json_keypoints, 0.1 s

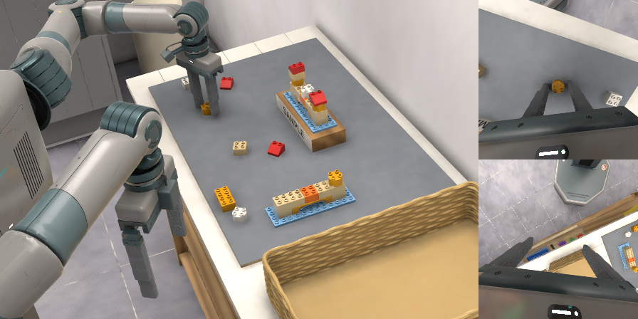R 494 -168 1039, 0 0 -100, 0 100 0, 128. L 270 633 767, 0 0 -100, -87 49 0, 50. Base. Camera 967 -985 1931, -29 74 -61, 95 27 -13
{"right": {"points": [494.3, -168.0, 1158.8, 494.0, -242.2, 1038.9, 494.1, -94.2, 1038.7]}, "left": {"points": [270.1, 632.9, 887.4, 239.3, 650.6, 767.5, 300.7, 616.2, 767.3]}, "base": [0.0, 0.0, 0.000]}

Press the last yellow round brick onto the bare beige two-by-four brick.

{"right": {"points": [494.1, -168.1, 1158.9, 493.9, -242.1, 1038.9, 494.0, -94.1, 1038.8]}, "left": {"points": [270.2, 633.4, 887.2, 256.6, 641.2, 767.2, 283.1, 626.3, 767.1]}, "base": [0.0, -0.1, 0.000]}
